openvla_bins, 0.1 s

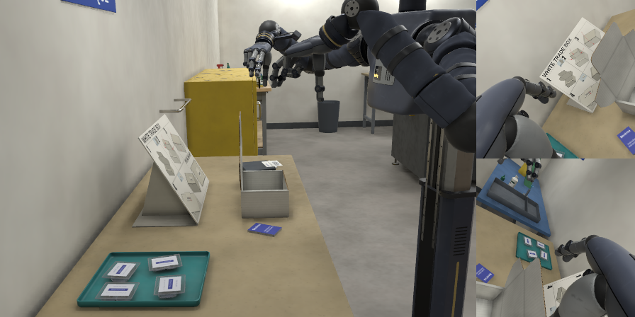R 69 -254 1418, -9 99 -8, -33 -11 -94, 96, tips 15 -12 123, 23 106 124, 6 106 125, -10 40 66, -22 39 59. L 138 -160 1035, -17 91 39, 77 37 -52, 96, tips 15 12 123, 23 -106 124, 6 -106 125, -10 -40 66, -21 -39 59. Base. Camera 508, -3 -97 -25

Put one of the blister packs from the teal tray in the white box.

128 128 128 128 128 128 255 128 128 128 128 128 128 128 128 128 128 128 128 128 128 128 128 128 128 128 128 128 255 128 128 128 128 128 128 128 128 128 128 128 128 128 128 128 149 128 126
